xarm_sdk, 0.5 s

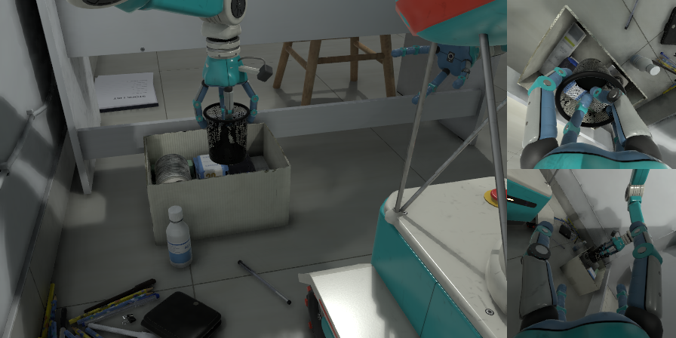R 491 -103 323, -36 93 -11, 92 37 15, 126, tips 0 -73 123, 72 0 123, 0 72 123, -72 0 123. L 532 281 240, 0 -1 -100, -100 0 0, 0, tips 0 7 123, 44 0 126, 0 -7 124, -44 0 126. Camera -252 406 609, 83 -19 -52, -23 -97 -1
right.set_servo_cartesian([490.9, -103.1, 322.8, 127.8, -79.2, 163.7])
right.set_gripper_position(850)
right.move_thumb(0.0, -72.6, 123.2)
right.move_index(72.4, 0.0, 123.3)
right.move_middle(0.0, 72.4, 123.3)
right.move_ring(-72.4, 0.0, 123.3)
left.set_servo_cartesian([532.2, 280.7, 239.8, 179.8, -0.3, -90.1])
left.set_gripper_position(1)
left.move_thumb(0.0, 6.7, 123.5)
left.move_index(44.4, 0.0, 125.6)
left.move_middle(0.0, -6.9, 123.6)
left.move_ring(-44.0, 0.0, 125.5)

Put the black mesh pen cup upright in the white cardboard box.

right.set_servo_cartesian([490.8, -103.1, 323.0, 127.7, -79.2, 163.7])
left.set_servo_cartesian([529.8, 283.6, 206.5, 179.9, -0.4, -90.1])
left.set_gripper_position(2)
left.move_thumb(0.0, 6.6, 123.4)
left.move_index(36.0, 0.0, 125.7)
left.move_middle(0.0, -6.6, 123.5)
left.move_ring(-37.0, 0.0, 125.6)
